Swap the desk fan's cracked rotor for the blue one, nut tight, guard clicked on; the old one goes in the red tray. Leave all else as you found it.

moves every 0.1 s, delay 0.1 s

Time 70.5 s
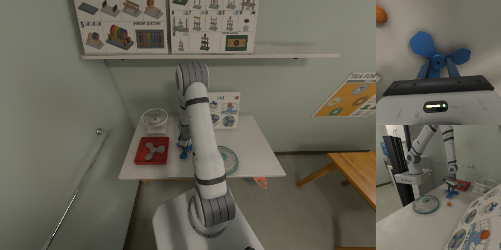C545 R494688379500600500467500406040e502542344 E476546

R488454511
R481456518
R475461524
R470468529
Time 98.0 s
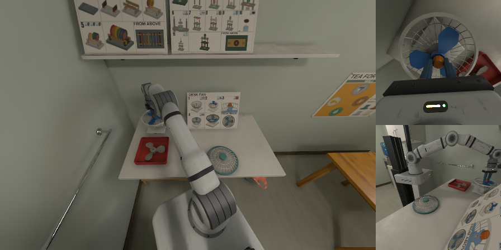C545 R432664438500600499574500432029e473579360 E476546

hold
R499500500501504500500
R499500500501523500500
R499500500501544500500
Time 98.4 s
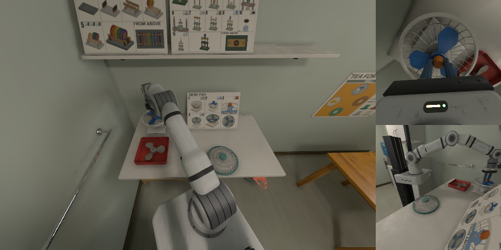C545 R432664438500600500564500423028e473579360 E476546

R499500500501555500500
R499500500501558500500
R499500500501558500500
R499500500501557500500
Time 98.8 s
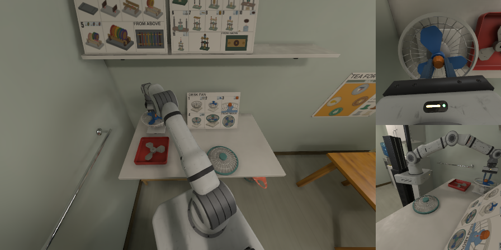C545 R432664438500600500488500401028e473579360 E476546

R499500500501557500500
R499500500501558500500
R499500500501558500500
R499500500501558500500
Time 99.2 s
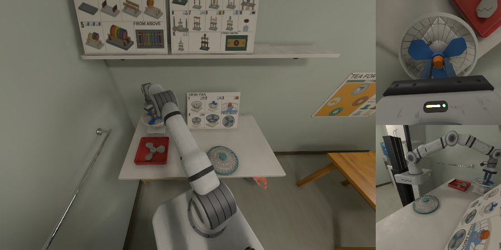C545 R432664438500600499418500442028e473579360 E476546

R499500500501557500500
R499500500501557500500
R500500500501557500500
R500500500501557500500
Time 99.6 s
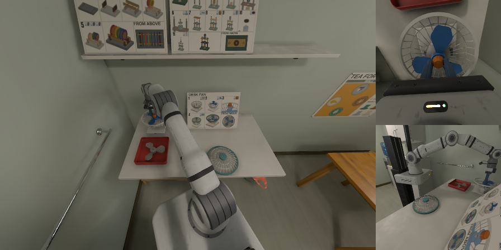C545 R432664438500600500402500522028e473578360 E476546

R500500500500557500500
R500500500500557500500
R500500500500557500500
R500500500500557500500
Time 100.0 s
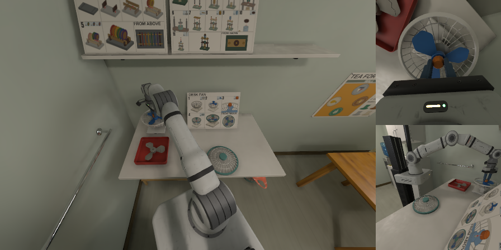C545 R432664438500600500450500587028e474579360 E476546

R500500500500557500500
R500500500500557500500
R500500500500558500500
R500500500500554500512
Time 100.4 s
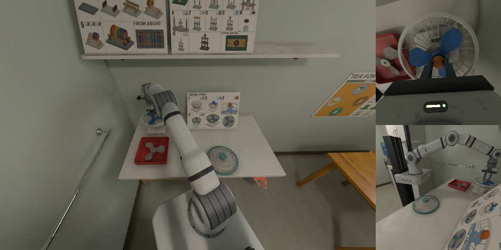C545 R432664438500600500531500595028e473579360 E476546

R500500500500534500500
hold
R500499500500502500500
R500499500500497500500
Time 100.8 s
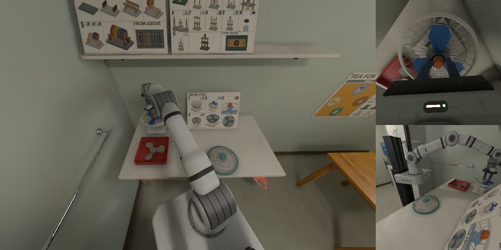C545 R432664438500600500558500581040e473579360 E476546

R500500500500479500500
R500500500500459500500
R500500500500449500500
R500499499500448500500
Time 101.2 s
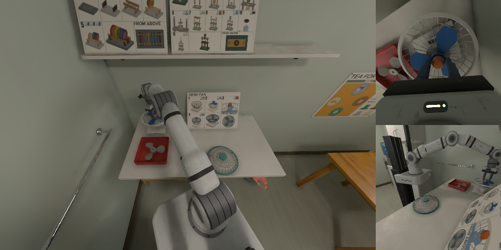C545 R432664439500600500513500599040e473579360 E476546

R500500499500448500500
R500500500500448500500
R500500500500448500500
R500499500500448500500
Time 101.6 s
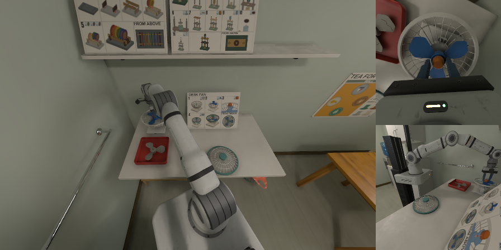C545 R432664438500600500441500581040e473579360 E476546

R500499500500448500500
R501499500500448500500
R501500500500448500500
R500500500500448500500
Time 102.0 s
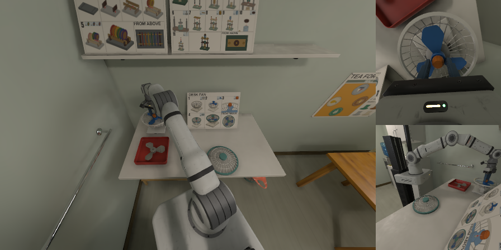C545 R432664438500600500402500518040e474578360 E476546

R500500499500448499500
R500500499500448499500
R500499500500448500500
R500499500500449500500
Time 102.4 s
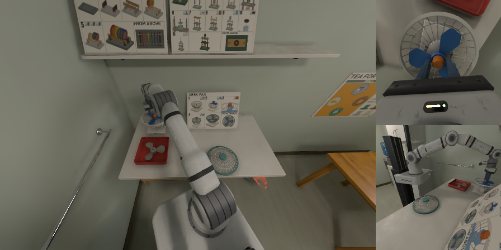C545 R432664438500600500417500445040e473579360 E476546

R500499500500449500500
R500500500500448499500
R500500500500448499500
R500500500499448500500
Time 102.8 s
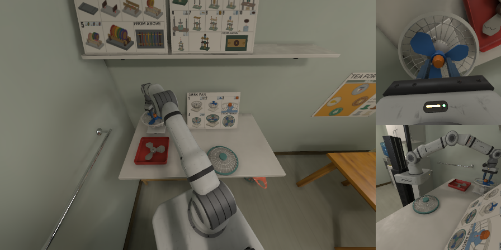C545 R432664438500600500477500403040e473579360 E476546

R500499499499448500500
R501500500500451500500
R500500500500469500500
hold
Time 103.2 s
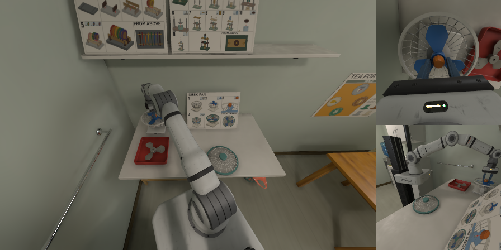C545 R432664439500600500540500408040e473579360 E476546

R500500500500498500500
R500500499500500500460
hold
hold
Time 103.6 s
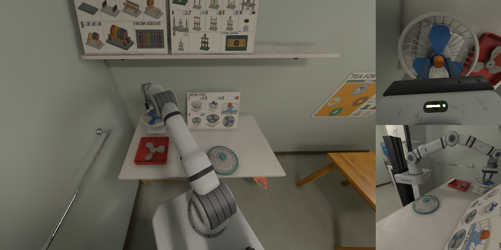C545 R432664438500600500541500409038e473579360 E476546

hold
hold
hold
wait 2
R500500501501521500500
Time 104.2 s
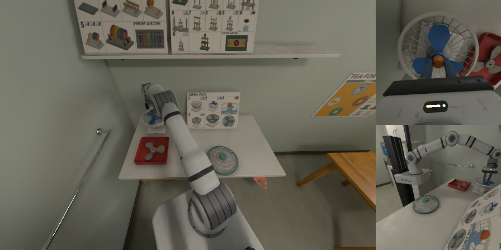C545 R432664438500600499541499409029e473579360 E476546

R500500501501542500500
R500500500501551500500
R500500500501552500500
R500500500501552500500
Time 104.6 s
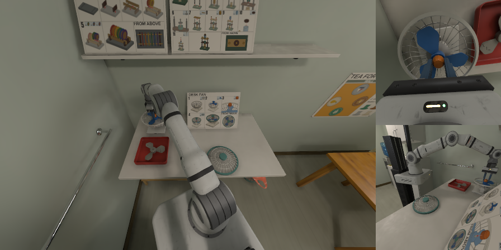C545 R432664438500600499476499403029e473579360 E476546

R500500500501552500500
R500500500501552500500
R500500500501552500500
R500500500501551500500
